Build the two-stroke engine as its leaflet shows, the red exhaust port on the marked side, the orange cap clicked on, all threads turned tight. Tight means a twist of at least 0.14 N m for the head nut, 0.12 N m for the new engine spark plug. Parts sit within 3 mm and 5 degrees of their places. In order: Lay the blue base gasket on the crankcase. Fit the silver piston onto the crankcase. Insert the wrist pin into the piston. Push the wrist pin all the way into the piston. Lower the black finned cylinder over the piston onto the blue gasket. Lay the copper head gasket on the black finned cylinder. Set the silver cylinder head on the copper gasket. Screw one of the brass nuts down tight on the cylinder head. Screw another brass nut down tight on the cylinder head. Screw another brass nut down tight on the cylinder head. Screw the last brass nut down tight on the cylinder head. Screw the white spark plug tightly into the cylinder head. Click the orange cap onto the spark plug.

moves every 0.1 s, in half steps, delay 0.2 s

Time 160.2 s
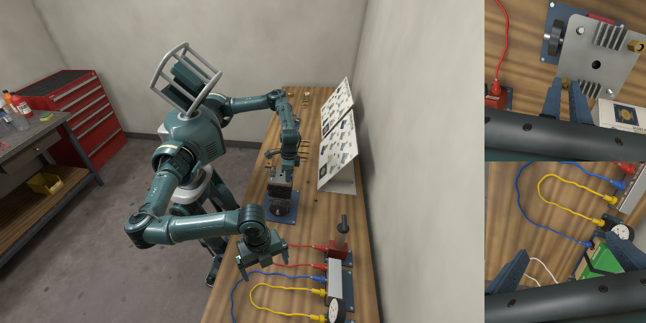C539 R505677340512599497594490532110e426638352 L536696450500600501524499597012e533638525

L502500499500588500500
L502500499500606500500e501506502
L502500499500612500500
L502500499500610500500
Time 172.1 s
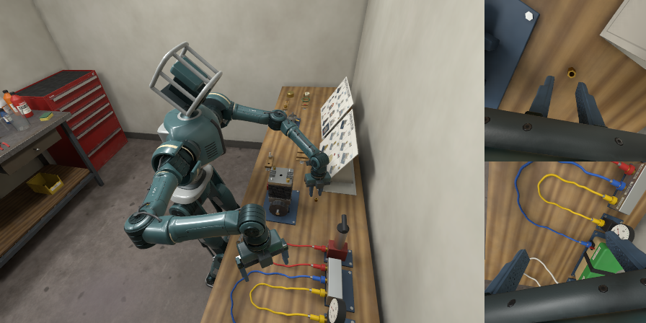C539 R505677340512599497594490532110e426638352 L572739463500600500600500506032e533664524

L507506502
L508514506
L510522507
L508532506499500498500
L504536501
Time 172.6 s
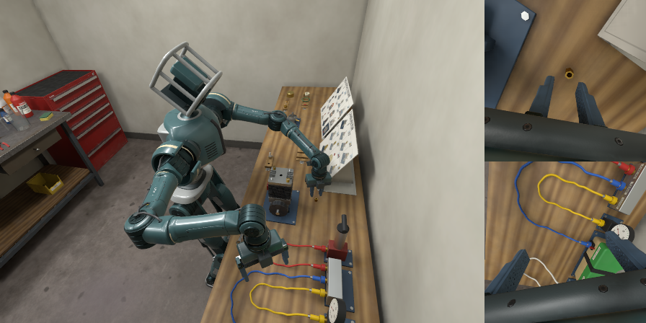C539 R505677340512599497594490532110e426638352 L574741464500600500600500506032e532666523

L502530499
L500520500
hold
hold
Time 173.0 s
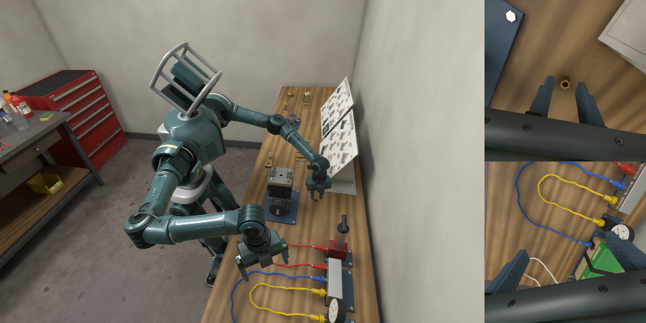C539 R505677340512599497594490532110e426638352 L575747464500600500600500506032e531670521

hold
L502500499500500500468
hold
hold
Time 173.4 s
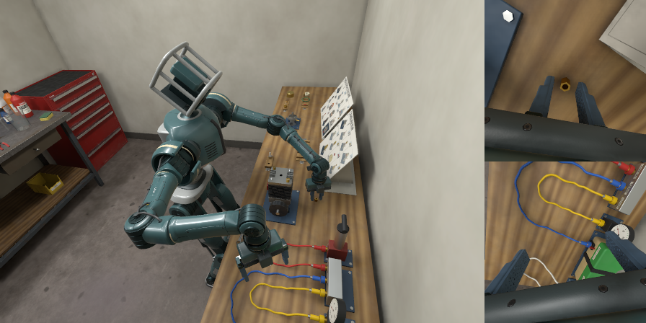C539 R505677340512599497594490532110e426638352 L575748464500600500600500506032e531670521

hold
hold
hold
hold
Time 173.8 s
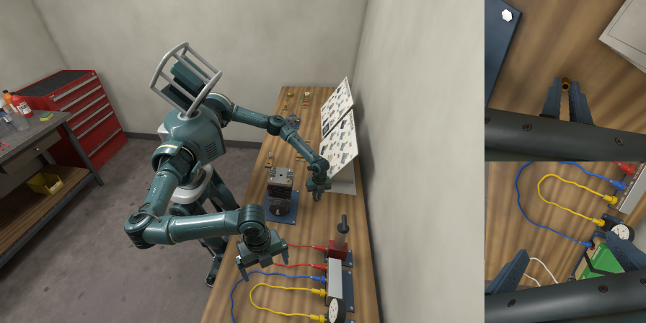C539 R505677340512599497594490532110e426638352 L575748464500600500600500506012e531670521

hold
L500494500
L500486500
L500464500
L498442501500498500500e513462517
L496414499500494500500
L489394499501490502500
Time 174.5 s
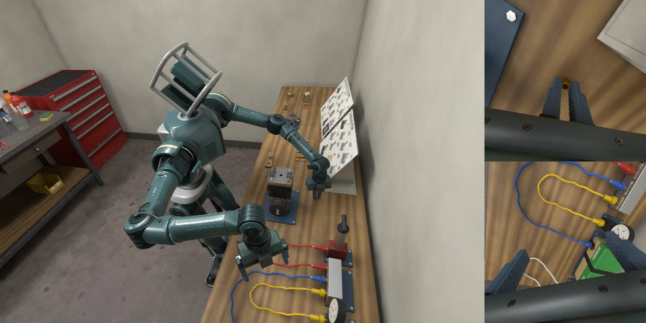C539 R505677340512599497594490532110e426638352 L575745464501600500600499506012e531668522

L482380497501482502500
L474376497501470502500e509430522
L463374494501456502500
L450380492501442502500
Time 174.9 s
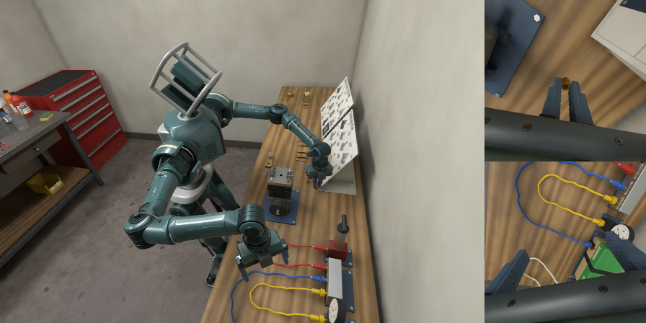C539 R505677340512599497594490532110e426638352 L573723464501600500599499514012e534656528

L440396488501430502500
L434408488501420502500e495444510
L428426488501414502500
L426440488500410500500
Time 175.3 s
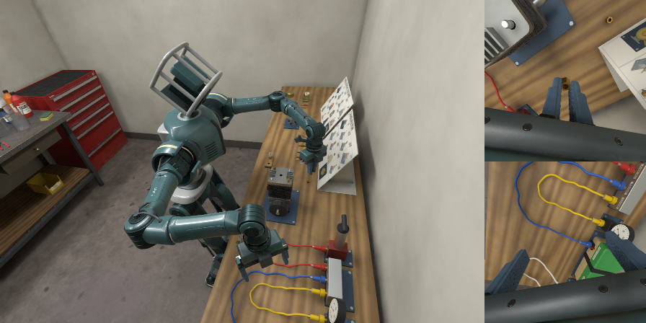C539 R505677340512599497594490532110e426638352 L562697462500600500585500553012e535642532

L425456486501408502500
L427468486501408502500e492468494
L427482486501410502500e491468492
L425492486500410500500e491472492
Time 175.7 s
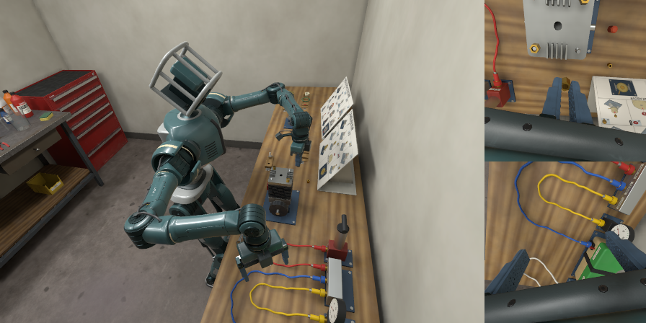C539 R505677340512599497594490532110e426638352 L546683459501600500534499594012e533633533

L425504486500410500500e493480490
L430516487501412502500e494484485
L440526488501424502500
L452534491500438500500
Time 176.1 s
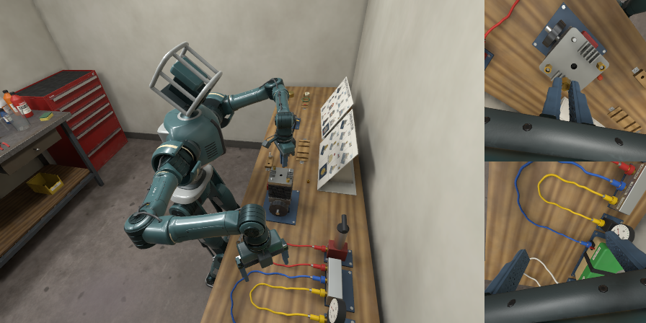C539 R505677340512599497594490532110e426638352 L528682456501600501461499592012e531626530

L469532494500462500500
L483522499500480500500
L494512500500492500500
hold
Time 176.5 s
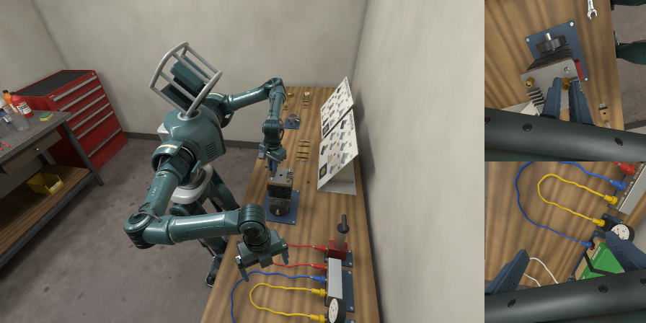C539 R505677340512599497594490532110e426638352 L520687454500600501430499571012e531626528

hold
hold
L500506500498500501500
L500512500
L502516499
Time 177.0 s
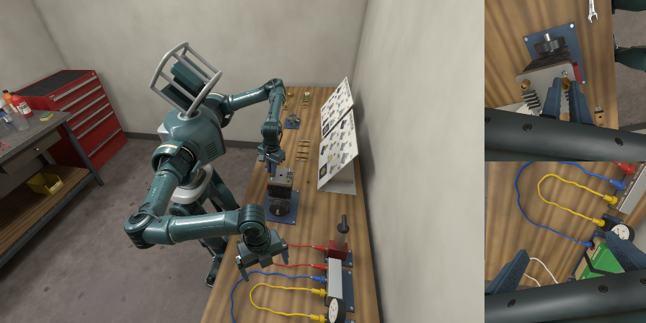C539 R505677340512599497594490532110e426638352 L519689454500600501427499569012e531626528

L502516499498500501500
L500514500
L500514500
L500514500
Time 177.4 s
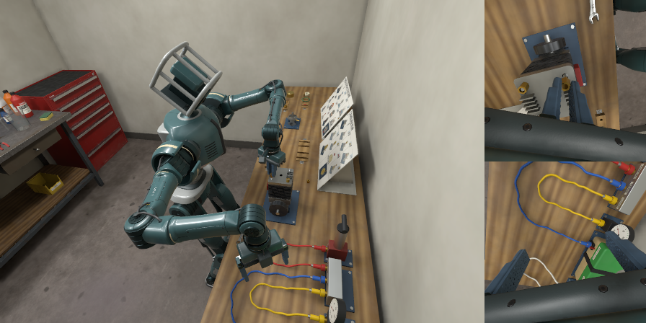C539 R505677340512599497594490532110e426638352 L519692454500600500427500569012e532628528

L500514500
L500510500
L500508500
hold
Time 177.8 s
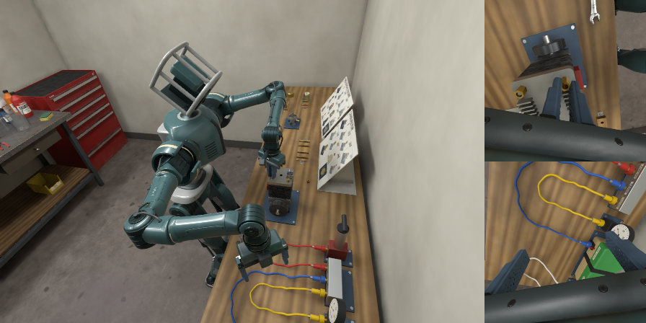C539 R505677340512599497594490532110e426638352 L519695454500600499427500569012e532630528

hold
L502504499499546498500
L502504501499592498500e502510501
L502504501499612498500
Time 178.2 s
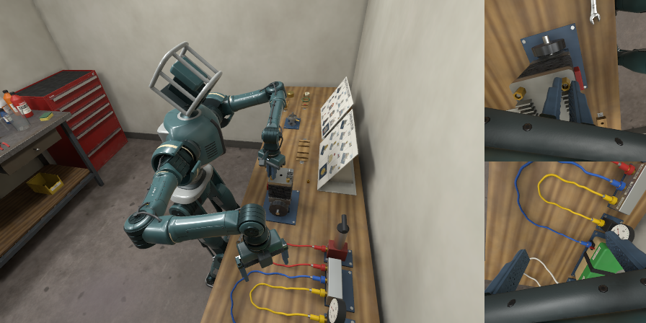C539 R505677340512599497594490532110e426638352 L519695454500600500436500577012e532631528

L502504501499612498500
L502504501499612498500
L502504501500612500500e502510501
L502504501500612500500
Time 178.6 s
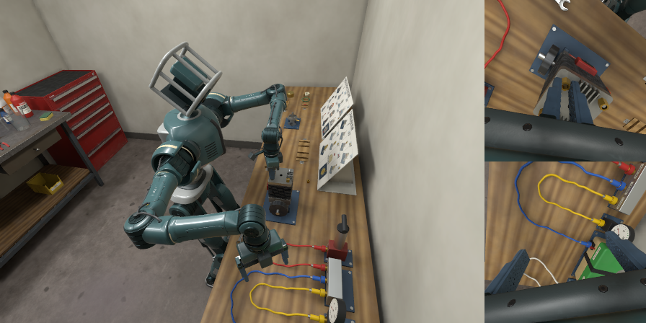C539 R505677340512599497594490532110e426638352 L519696454500600499504501600012e533633528

L502504501499612498500
L502504501499612498500
L502504501499614498500e502510499
L502504501501612498500
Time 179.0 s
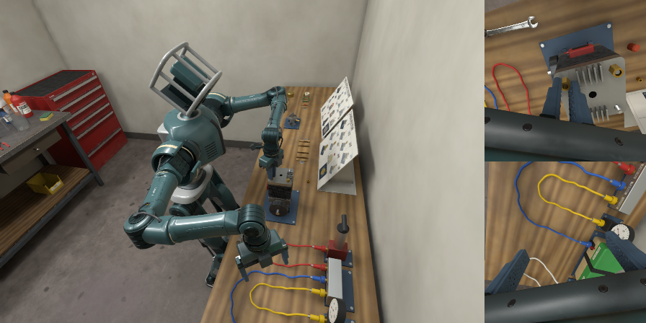C539 R505677340512599497594490532110e426638352 L519696454500600499583501556012e534637528

L502504501501612498500
L502502501499614498500
L502502501500612500500e501506504
L502502501499612498500
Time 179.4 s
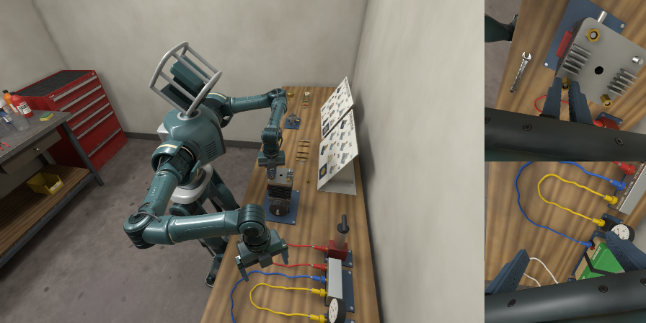C539 R505677340512599497594490532110e426637352 L519696454500600500599500486012e534638528

L502502501499614498500
L502502501499614498500
L502502501499614498500e501504502
L502502501499612498500
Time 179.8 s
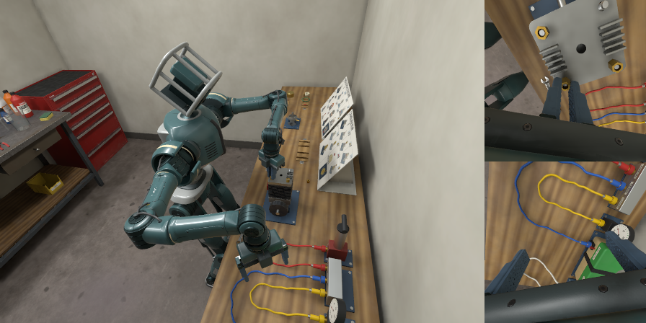C539 R505677340512599497594490532110e426638352 L519696454500600500547500412012e534641528

L502502501499612498500
L502502501499614498500
L502502501499612498500e501502502
L502502501499612498500
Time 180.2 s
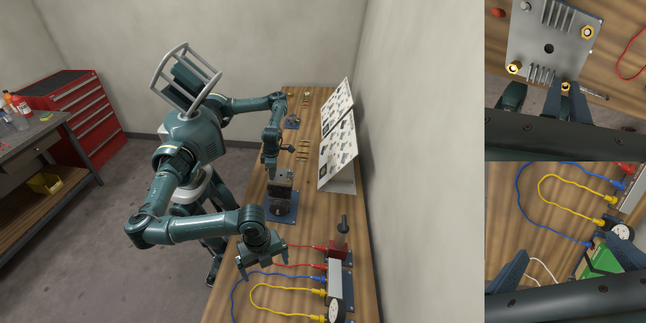C539 R505677340512599497594490532110e426638352 L519696454500600500465500406012e534643528

L502502501499612498500
L502502501499612498500
L502502501499606498500e501502502
L502502501499566498500
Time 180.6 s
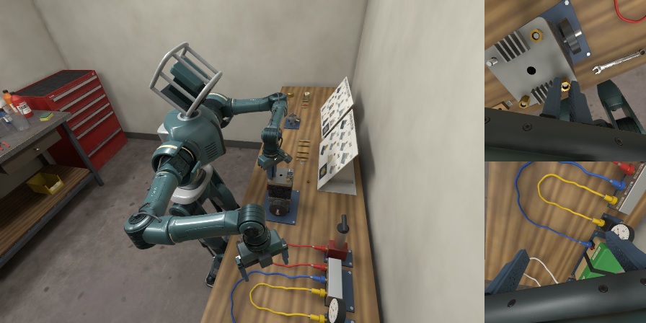C539 R505677340512599497594490532110e426638352 L519696454500600499407500463012e534644528

L502502501500526500500
hold
hold
L502502501500498500510
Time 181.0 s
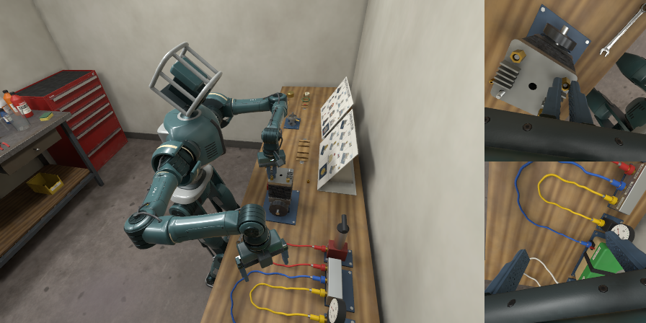C539 R505677340512599497594490532110e426638352 L519696454500600499400500492012e534644528

L502502501500498500508
hold
hold
L499498498
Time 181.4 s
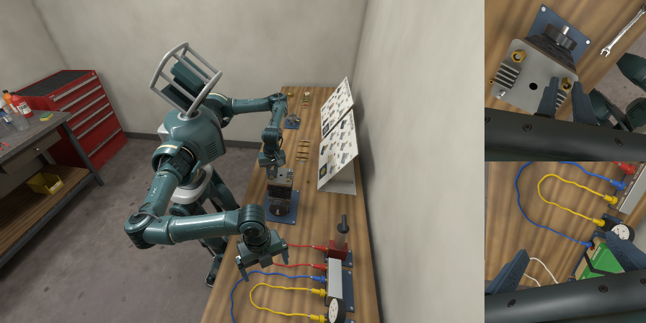C539 R505677340512599497594490532110e426638352 L519696454500600499400500491020e535644529

L499490498
L498484499502494499500
L498488501502456499500
L500494500500416500500
L502498499500398500500
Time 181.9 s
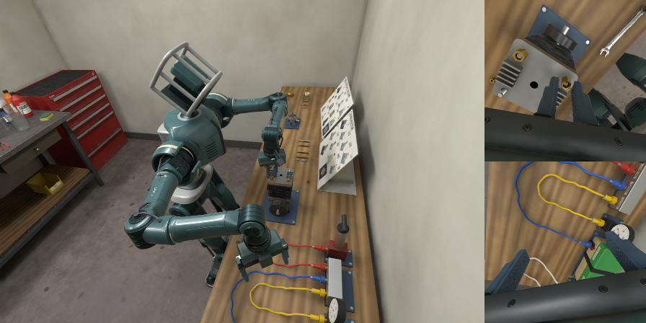C539 R505677340512599497594490532110e426638352 L519694454500600500401500485020e534643528

L500500500500392500500e499488502
L500500500500392500500
L500500500500394500500
L500500500500392500500
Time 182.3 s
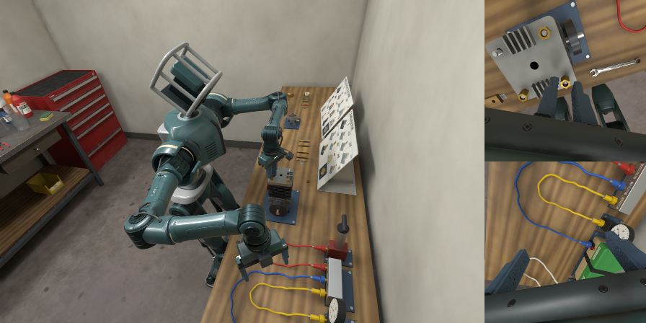C539 R505677340512599497594490532110e426638352 L519694454500600500431500427020e534642528

L500502500500392500500e499492498
L500500500500394500500
L500500500500392500500e499486502
L500500500501392502500
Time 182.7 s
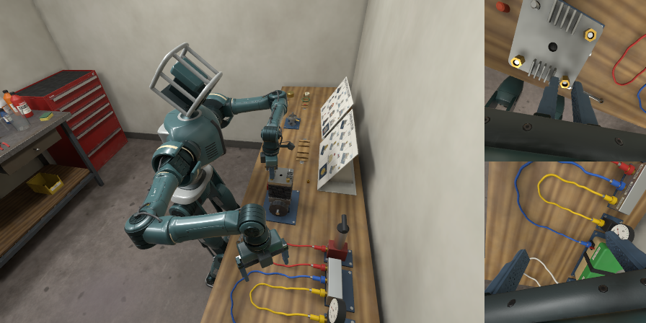C539 R505677340512599497594490532110e426638352 L519694454501600500514500401020e534640528

L500500500499392502500
L500500500500392500500
L500500500500394500500e498484501
L500500500500394500500
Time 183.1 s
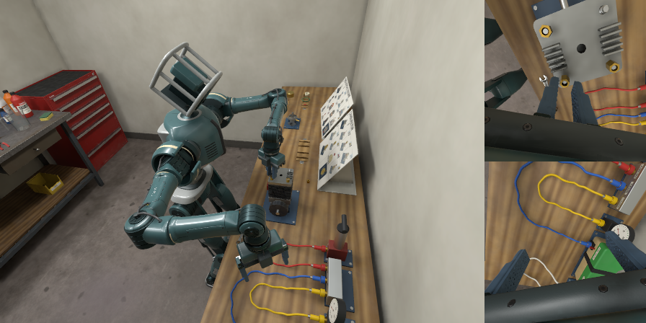C539 R505677340512599497594490532110e426638352 L519694454500600500576500435020e534638528

L500500500500394500500
L500500500500392500500
L500500500501390502500e496484501
L500500500499392502500
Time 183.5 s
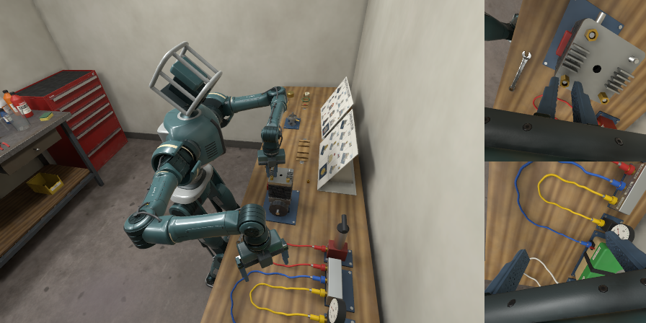C539 R505677340512599497594490532110e426637352 L519694454501600500600499508020e533636528

L500498500500394500500
L500500500500392500500
L500500500500394500500e496482501
L500500500500394500500
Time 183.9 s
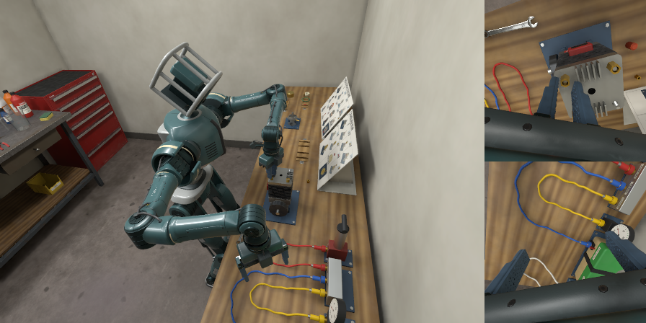C539 R505677340512599497594490532110e426638352 L519693454500600500554500584020e533632528

L500500500500392500500
L500500500498394501500e496484499
L500500500498400501500
L498508501500438500500
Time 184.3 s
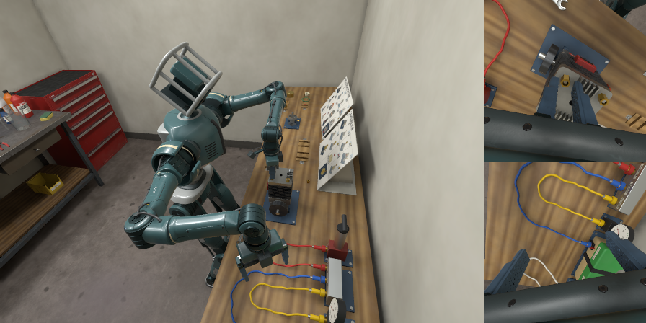C539 R505677340512599497594490532110e426638352 L519694454501600500477500597020e532628528

L500514500500476500500
L500510500
L500504500
hold
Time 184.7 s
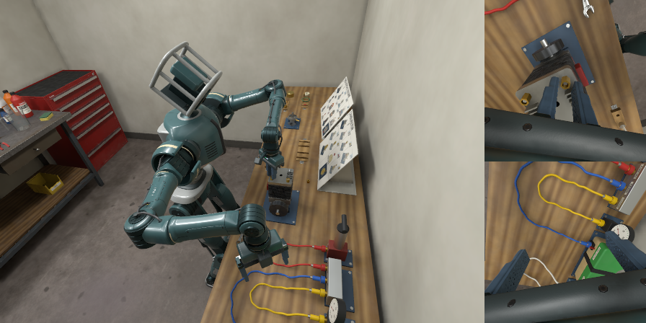C539 R505677340512599497594490532110e426638352 L519695454501600500443501582020e531628528

L500500500500502500480
hold
L500500500
hold
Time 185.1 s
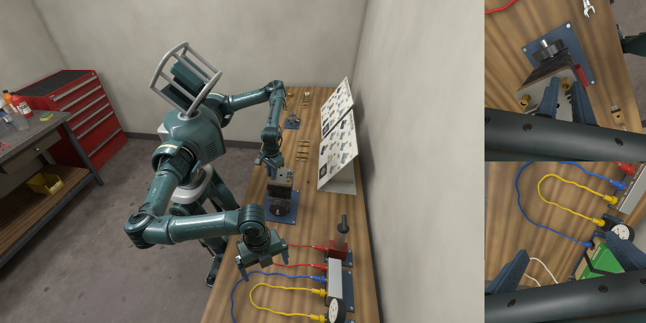C539 R505677340512599497594490532110e426638352 L519696454501600500443501582013e532628528

hold
hold
L500500500500544500500
L500500500500590500500e502510501
L500500500500606500500
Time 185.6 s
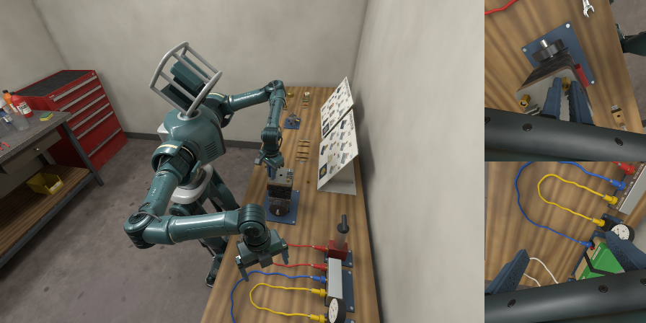C539 R505677340512599497594490532110e426638352 L519696454501600500454501589012e532629528

L500500500500608500500
L500500500500608500500e504514499
L500500500500608500500
L500500500499608498500
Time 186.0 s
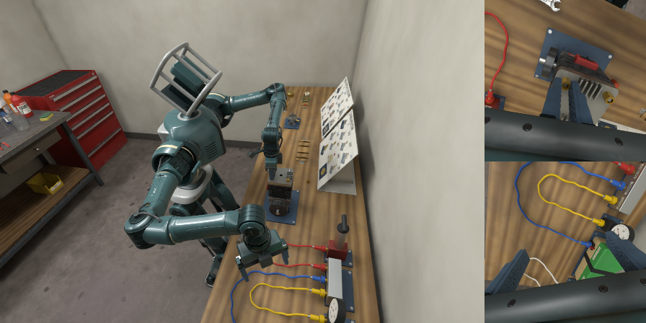C539 R505677340512599497594490532110e426638352 L519696454500600500523500597012e532632528

L500500500499608498500
L500500500499608498500e501510498
L500500500502606499500
L500500500502606499500
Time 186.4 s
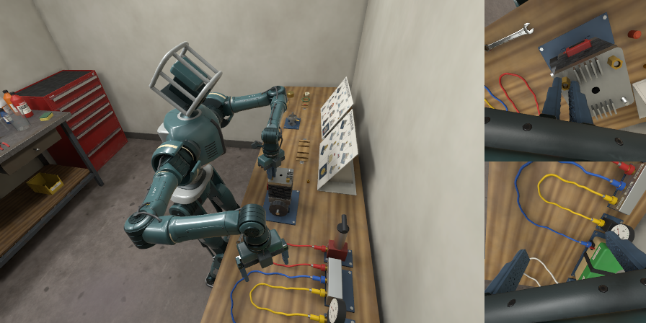C539 R505677340512599497594490532110e426638352 L519696454500600500586500550012e533635528

L500500500499608498500e501510498
L502500499499608498500
L502500501500608500500e501504504
L502500501500608500500
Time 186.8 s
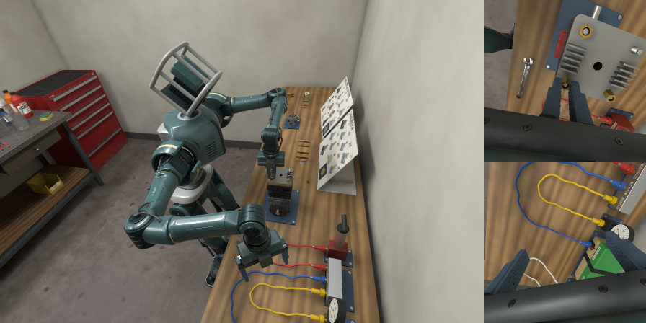C539 R505677340512599497594490532110e426638352 L519696454500600500596500473012e534637528

L502500499499608498500
L502500499499608498500
L502500499499610498500e500502500
L502500499499608498500
